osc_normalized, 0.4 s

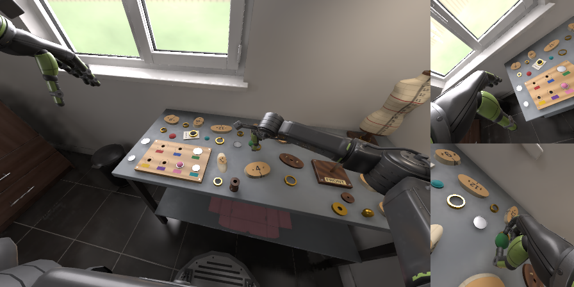R 592 -101 54, 0 1 -100, 100 -1 0, 20, tips 17 22 107, 17 70 107, 6 45 63, -10 42 56, -22 42 51. L 424 419 360, 0 0 -100, -100 0 0, 96, tips 15 12 123, 21 -106 124, 4 -106 125, -13 -107 122, -28 -104 102. Base. Head 7 45. Camera 103 12 530, 70 9 -70, 13 -99 0

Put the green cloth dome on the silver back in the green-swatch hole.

[-0.098, 0.589, 0.002, 0.003, -0.007, 0.243, 0.90, 0.000, 0.000, 0.000, 0.000, 0.000, 0.000, 0.000, 0.000, 0.000, 0.000, 0.000, 0.000, 0.000, 0.000, 0.000, 0.000, 0.000, 0.000, 0.000, 0.000, 0.000, -1.00, 0.000, 0.000, 0.000, 0.000, 0.000, 0.000, 0.000, 0.000, 0.000, 0.000, 0.000, 0.000, 0.000, 0.000, 0.000, 0.000, 0.000, 0.000, 0.000, 0.000]
